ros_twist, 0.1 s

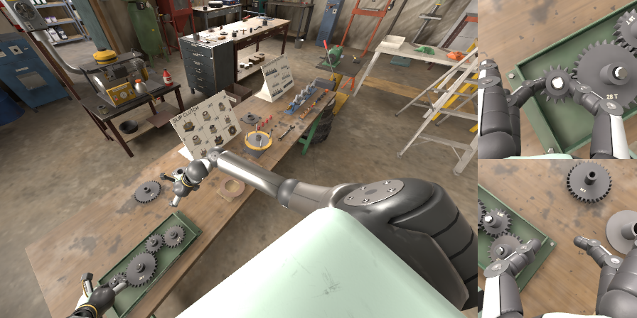R 582 -9 140, 34 50 -80, 86 -52 5, 46, tips 0 -32 144, 23 103 129, 0 31 146, -23 103 129. L 421 289 49, 57 -12 -81, -25 -97 -4, 24, tips 0 22 144, 23 -86 142, 0 -20 146, -23 -78 145. Base. Camera 118 -43 799, 55 -36 -75, -55 -84 0

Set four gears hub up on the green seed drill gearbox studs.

right_twist: {linear: {x: 0.000, y: 0.000, z: 0.000}, angular: {x: 0.00, y: 0.00, z: 0.00}}
right_gripper: {position: 0.046}
right_thumb: {thumb_x: 0.000, thumb_y: 0.000, thumb_z: 0.000}
right_index: {index_x: 0.000, index_y: 0.000, index_z: 0.000}
right_middle: {middle_x: 0.000, middle_y: 0.000, middle_z: 0.000}
right_ring: {ring_x: 0.000, ring_y: 0.000, ring_z: 0.000}
left_twist: {linear: {x: 0.000, y: 0.000, z: 0.000}, angular: {x: 0.00, y: 0.00, z: 0.00}}
left_gripper: {position: 0.012}
left_thumb: {thumb_x: 0.000, thumb_y: 0.060, thumb_z: 0.020}
left_index: {index_x: 0.000, index_y: 0.000, index_z: 0.000}
left_middle: {middle_x: 0.000, middle_y: -0.091, middle_z: 0.030}
left_ring: {ring_x: 0.000, ring_y: 0.000, ring_z: 0.000}
cmd_vel: {linear: {x: 0.000, y: 0.000}, angular: {z: 0.00}}
